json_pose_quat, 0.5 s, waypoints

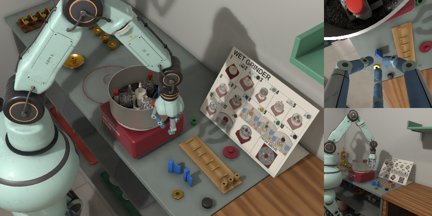R 375 -208 198, 0 0 -100, 62 -79 0, 22, tips 0 -19 146, 17 10 147, -16 10 147. Base. Camera -258 -1009 1365, 41 55 -73, 80 -60 0
{"arm": {"position": [0.375, -0.208, 0.198], "rotation": [0.002, -0.945, -0.326, 0.001], "gripper": 0.022, "thumb": [0.000, -0.019, 0.146], "index": [0.017, 0.010, 0.147], "middle": [-0.016, 0.010, 0.147]}, "base": [0.000, 0.000, 0.000]}

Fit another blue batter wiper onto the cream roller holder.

{"arm": {"position": [0.354, -0.251, 0.094], "rotation": [-0.003, -0.967, -0.255, 0.001], "index": [0.017, 0.009, 0.147], "middle": [-0.017, 0.009, 0.147]}}
